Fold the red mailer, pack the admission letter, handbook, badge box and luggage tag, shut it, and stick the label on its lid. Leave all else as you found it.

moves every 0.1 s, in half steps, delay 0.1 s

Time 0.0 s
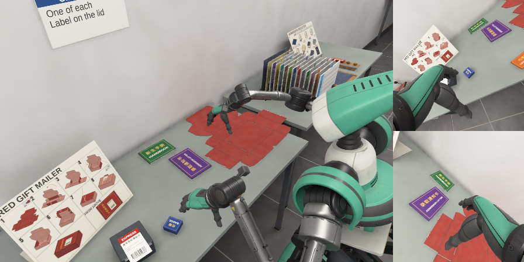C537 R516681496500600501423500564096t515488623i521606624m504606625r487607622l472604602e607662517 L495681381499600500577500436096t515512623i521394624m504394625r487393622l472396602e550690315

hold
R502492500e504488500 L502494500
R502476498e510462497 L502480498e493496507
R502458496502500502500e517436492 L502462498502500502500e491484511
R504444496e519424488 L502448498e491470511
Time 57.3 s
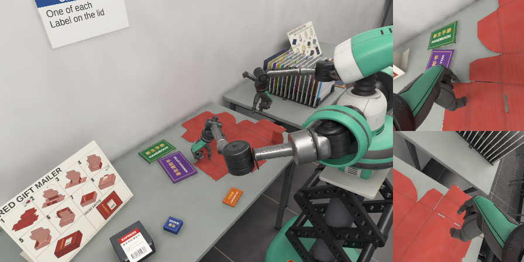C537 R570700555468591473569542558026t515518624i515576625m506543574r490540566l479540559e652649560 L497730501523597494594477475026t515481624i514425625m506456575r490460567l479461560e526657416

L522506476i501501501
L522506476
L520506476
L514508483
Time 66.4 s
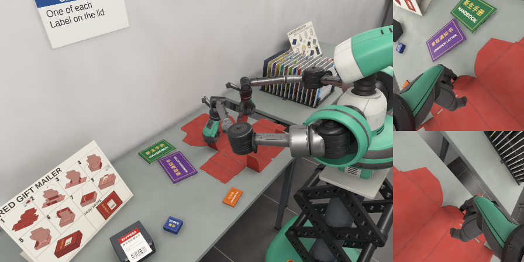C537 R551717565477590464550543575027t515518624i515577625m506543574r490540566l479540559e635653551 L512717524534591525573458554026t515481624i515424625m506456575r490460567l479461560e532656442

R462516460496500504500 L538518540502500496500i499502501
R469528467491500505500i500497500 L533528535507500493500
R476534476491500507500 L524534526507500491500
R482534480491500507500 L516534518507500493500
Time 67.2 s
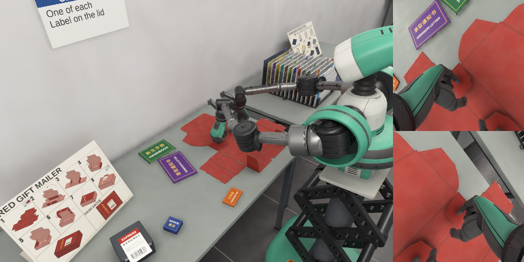C537 R541726555472586458547551572025t515518624i515573625m506543574r490540566l479540559e627658543 L522727534541586530569449552024t515481624i515427625m506457575r490460567l479461560e539661451

R498508498i501501501 Li500498500
R498504498i501502501 L500504500
R502488502502500498500i500503501 L496488496498500502500
R507468507507500495500i500504501 L491466491495500508500i500497501
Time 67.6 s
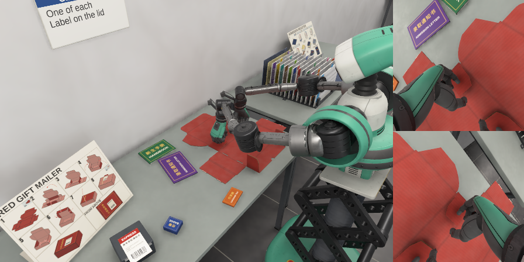C537 R542726555472586457547551572025t515518624i515572625m506543574r490540566l479540559e627659543 L522727534541586531569449551025t515481624i516427625m506456575r490460567l479461560e539661450

R515442515511500493500e508466519 L483440484493500511500i499497501e483466490
R522424520513498491500i500502500 L480424476491500511500
R528418527 L475416469493500507500i499500500
R529422529i500499499 L475422471i500501500
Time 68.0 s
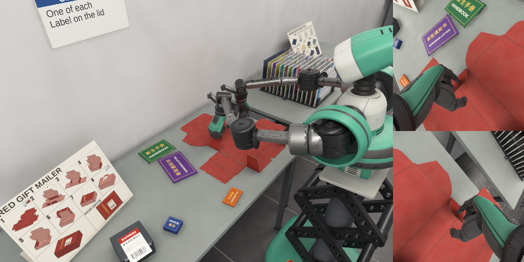C537 R545714559476590464549543576027t515518624i515576626m506543574r490540566l479540559e629653546 L518715530534590526573457554026t515481624i515423626m506456575r490460567l479461560e536656448

R518450520 L482452480
hold
L500498500
hold
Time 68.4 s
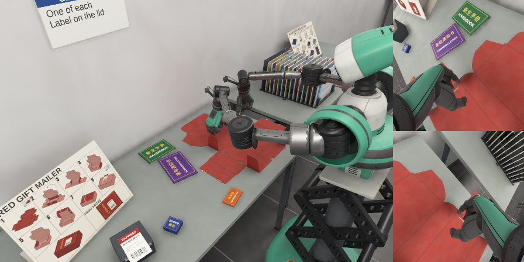C537 R548706562477590464549543576026t515518624i515575625m506543574r490540566l479540559e632649550 L515706527534591526573458554026t515481624i515424626m506456575r490460567l479461560e533652445

hold
hold
hold
L502498498
hold
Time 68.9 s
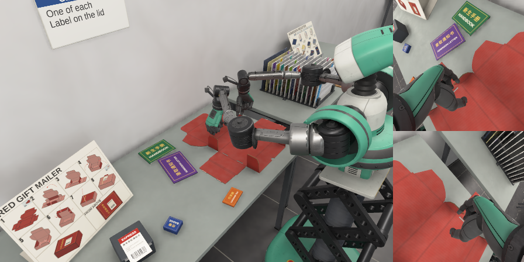C537 R548706562477590464549543576026t515518624i515575625m506543574r490540566l479540559e632649550 L515706527534591525573458554026t515481624i515424626m506456575r490460567l479461560e533652445

hold
L500500500
R502498500
R525498508 L494498477
R566494522 L482496436
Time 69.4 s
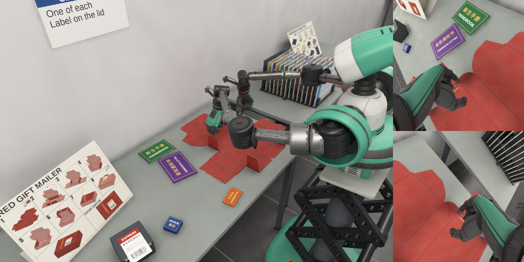C537 R548706562477590464549543576026t515518624i515575625m506543574r490540566l479540559e632649550 L516706527534591525573458554026t515481624i515424626m506456575r490460567l479461560e533652445

R599494534e599498554 L473496403e463500404
R611496535e612496549 L474498391e466498394
R614504531500500500500e611500539 L478506391e476498395
R614516527e610504529 L480516392
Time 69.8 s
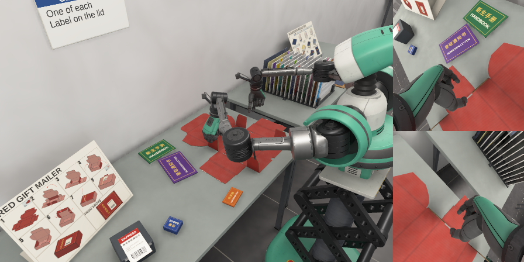C537 R568705568476590465549543576026t515518624i515575625m506543574r490540566l479540559e649649559 L510705508533591526573458554026t515481624i515424626m506456575r490460567l479461560e527652428

R612524525 L482522394498500498500
R612528523 L486526394
R603534518 L488532398
R591544515 L489540405
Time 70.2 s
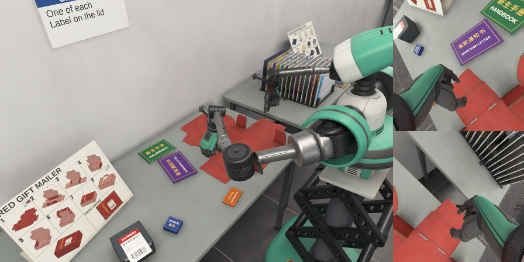C537 R590710574476590465549543576026t515518624i515575625m506543574r490540566l479540559e672650563 L507710486533591525573458554026t515481624i515424626m506456575r490460567l479461560e525652407

R563558510 L491550427
R532570505 L496562461
R508566501 L499564488
R500548502 L500556500
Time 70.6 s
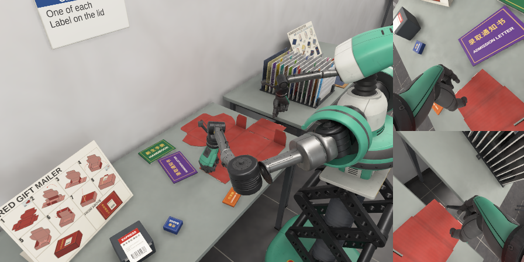C537 R602723575476590464549543576026t515518624i515575625m506543574r490540566l479540559e684652562 L506721474534591525573458554026t515481624i515424626m506456575r490460567l479461560e527653393

R498530502e492504499 L498538502
R500524498 L500528500
R500516498 L500516500
L502508498
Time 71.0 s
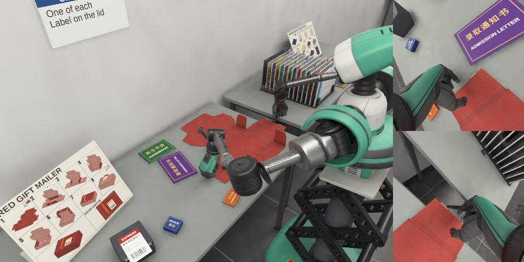C537 R601729575477590464549543576026t515518624i515575625m506543574r490540566l479540559e683654562 L505729474534591525573458554026t515481624i515425626m506456575r490460567l479461560e528656395

hold
hold
R498500498 L506500505i500499500
R496498496 L509496509
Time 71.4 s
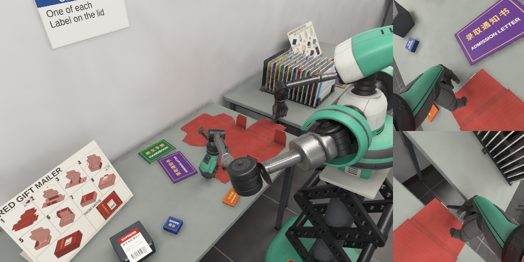C537 R601730575476590464549543576026t515518624i515575625m506543574r490540566l479540559e683655562 L505729474533591525573458554025t515481624i515426625m506457575r490460567l479461560e528656395

R493498493 L513496515
R491498493 L515498515
R491500491500502500500 L515498515
R491500489 L515498513e497496510
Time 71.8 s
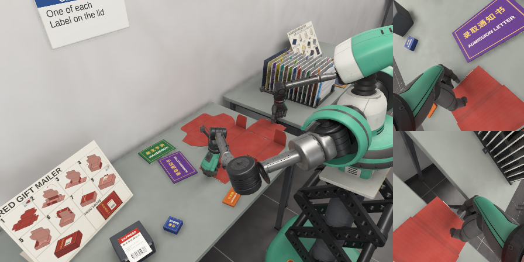C537 R600730574476590464549543576026t515518624i515575625m506543574r490540566l479540559e682655562 L508729476534591525573458554026t515481624i515425625m506456575r490460567l479461560e528657396

L509498509
Li500501500
R498500498
Ri500498500 Li500504499
hold
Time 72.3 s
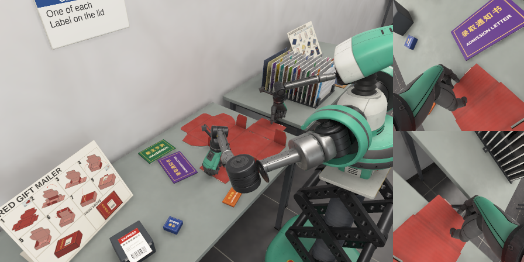C537 R599730573476590464550543575027t515518624i515577625m506543574r490540566l479540559e681655562 L509728478533591525573458554027t515481624i515422626m506456575r490460567l479461560e527656398

R498500498i500497500 L504502502i501505499
R496500496i500496500 L506500505i501505500
R496500496 Li501506500
Ri501495500 Li501507500
Ri501494500 Li501508500
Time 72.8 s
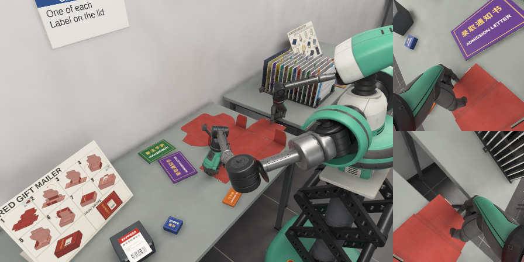C537 R598730572476590465550543575028t515518624i514578625m506543574r490540566l479540559e681656562 L510728478533591525573458555028t515481624i515421625m506456575r490460567l479461560e527656398

Ri501493500 Li501509500
Ri501492500 Li501510499
R496500498
R496498498500498500500i501491499 L504498502i502510499
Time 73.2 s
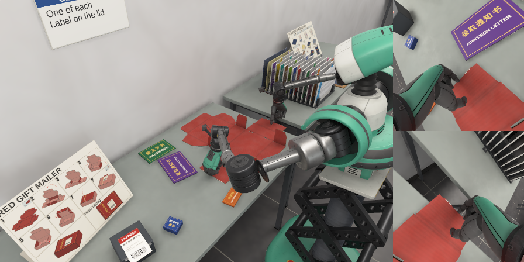C537 R599730573476591465550542575028t515518624i515578626m506543574r490540566l479540559e680656562 L509728478533591525573459555027t515481624i514422626m506456575r490460567l479461560e527656398

R496494496i501491499 L506494503i502511499
R496490496i501490499 L506492505
R498488496 L504490504i501511498
R496486496 L504486504
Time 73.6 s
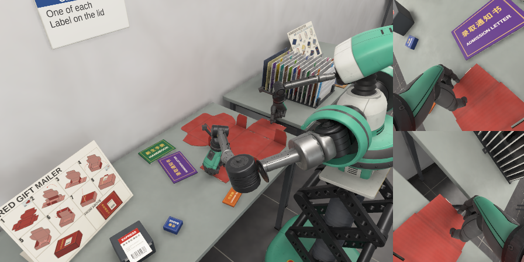C537 R598729572477591465550542576027t515518624i515577626m506543574r490540566l479540559e680655562 L510727478533591525573459555027t515481624i515423626m506456575r490460567l479461560e527656398

R496486496i501490498 L504484504i501512498
R495484493i502489498 L504482504
R493482493 L504480504
R493482491i502488498 L504480504
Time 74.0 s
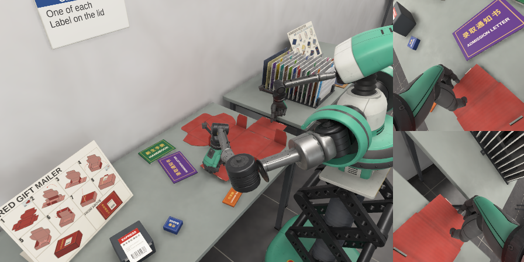C537 R598726572477591465550542576027t515518624i514578626m506543574r490540566l479540559e681654562 L510725478533591525573459555026t515481624i515424625m506456575r490460567l479461560e527655398

L506488505
Ri502487498
Li502512498
hold
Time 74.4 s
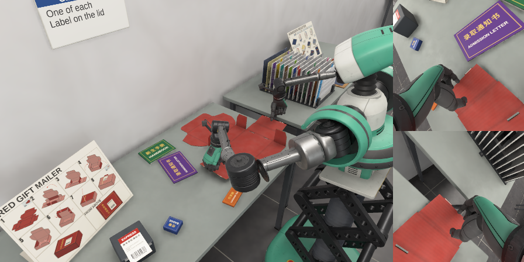C537 R598724572477591465550541576027t515518624i515577625m506543574r490540566l479540559e681654562 L510722478533591525573459555026t515481624i515424625m506456575r490460567l479461560e527655398

R495498493
R493490493i502486498 L506492505
R493482493 L509486507
R491478491 L511482509i502512499
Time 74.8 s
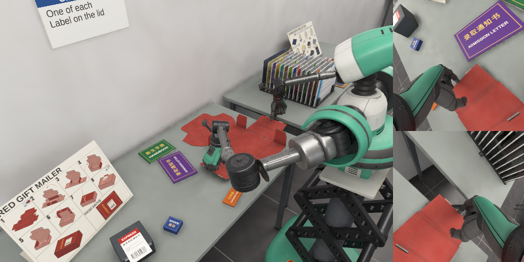C537 R598723572477591465550541576027t515518624i515577625m506543574r490540566l479540559e681654562 L510722478533591525573459555026t515481624i515424625m506456575r490460567l479461560e527655397

R489476489 L511482511
R487478487i501487498 L511482511
R487478487 L513482513i501513498
R485480485 L513484515
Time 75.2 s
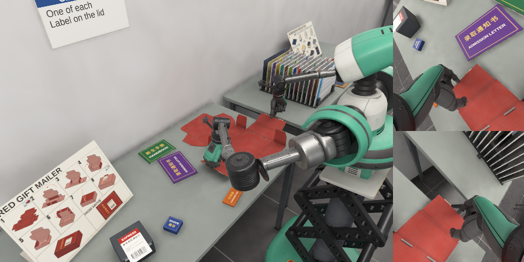C537 R597718571477591466550541576026t515518624i515575625m506543574r490540566l479540559e680653562 L511718479533591525573459555026t515481624i516425626m506456575r490460567l479461560e527654398

R484480480 L515484515i501512498
R482482478 L518484518
R480484478i501495499 L520484520i501507498
R482484482i499508502e484492502 L518484520i499493501
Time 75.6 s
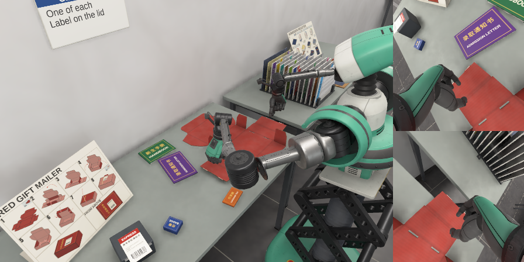C537 R594714567477591465550542576021t515518624i516564624m506543574r490540566l479540559e678652563 L514714482533591525573458554020t515481624i516435624m506457575r490460567l479461560e526653400

R480486480i499511502e482492502 L520486522i499489501
R478488476 L522488524i499491501
R478492476 L522490524
R476494476 L524494524
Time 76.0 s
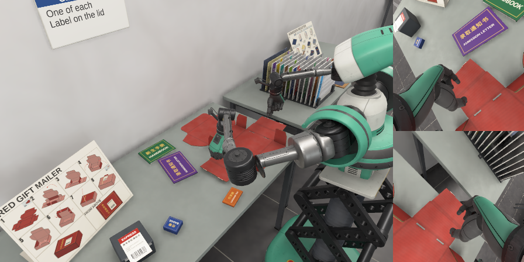C537 R590711563477591465550542576025t515518624i515574625m506544574r490540566l479540559e674651563 L518712487534591525573458554025t515481624i516426625m506456575r490460567l479461560e526654404

R478496476 L524496524e498498524
R480500478 L520500522
R487502485i500501500 L515500513
R506496505 L495496493
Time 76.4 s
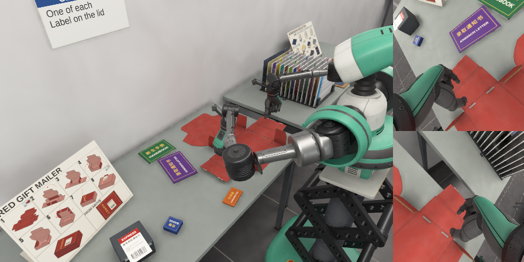C537 R585710558477591465550542576026t515518624i515574626m506544574r490540566l479540559e669652563 L523711492534591525573458554025t515481624i515426625m506456575r490460567l479461560e525654409

R527488529 L473488471
R544484546 L458484454
R546486547 L456488452
R531492531 L471494467
